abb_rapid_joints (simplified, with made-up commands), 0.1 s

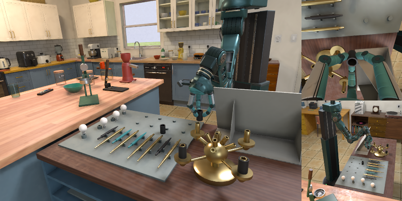R joints -24 28 113 -22 -104 -159, 499 143 159, 0 -1 -100, -99 16 0, 22, tips 0 -18 152, 17 10 152, -16 9 152. Torso joints 743. Base. Camera 1100 657 481, -54 -78 -31, -81 58 -6
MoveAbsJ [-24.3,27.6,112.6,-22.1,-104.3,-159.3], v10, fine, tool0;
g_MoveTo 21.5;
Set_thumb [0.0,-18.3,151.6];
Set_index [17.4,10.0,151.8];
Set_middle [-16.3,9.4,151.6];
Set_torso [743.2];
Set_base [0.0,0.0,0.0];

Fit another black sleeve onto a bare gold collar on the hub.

MoveAbsJ [-29.5,31.9,109.3,-21.7,-104.8,-159.3], v300, fine, tool0;
g_MoveTo 6.5;
Set_thumb [0.0,-0.3,142.6];
Set_index [-5.6,-4.0,136.8];
Set_middle [5.7,-2.6,137.6];
